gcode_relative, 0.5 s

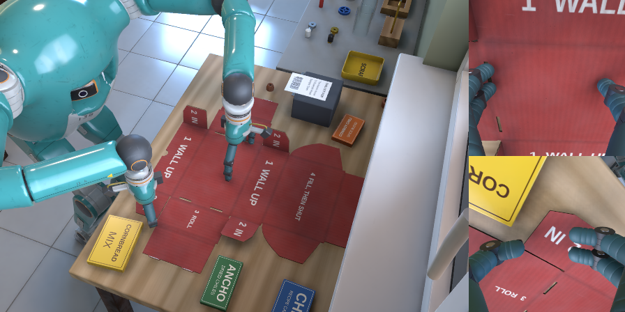R 496 -206 16, -7 6 -100, -79 61 10, 44, tips 0 -31 130, 12 29 131, -12 30 131. L 592 41 18, 1 0 -100, 19 -98 0, 115, tips 0 67 145, 12 -65 147, -12 -66 146. Base. Camera 1011 -631 1000, -34 53 -78, 84 54 0

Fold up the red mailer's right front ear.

T1 G91 G1 X1.5 Y0.3 Z-0.7 A0.0 B0.0 C0.0 S43.9
T2 G91 G1 X0.0 Y0.0 Z0.0 A0.0 B0.0 C0.0 S117.8
T2 M100 (index) 0.0 -1.0 -0.3
